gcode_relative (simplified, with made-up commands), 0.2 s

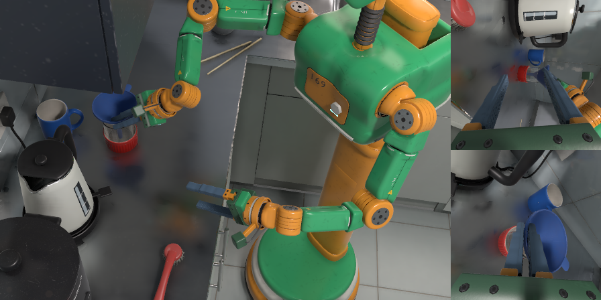R 495 -323 957, 49 -58 -65, -22 -80 55, 7. L 460 -34 956, 40 -86 -32, 21 -25 94, 60. Camera 889 555 2071, -40 -47 -79, -80 60 4

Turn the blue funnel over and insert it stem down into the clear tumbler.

T1 G91 G1 X-1.0 Y0.3 Z-1.7 A0.0 B0.0 C0.0 S0.0
T2 G91 G1 X-0.3 Y0.5 Z0.2
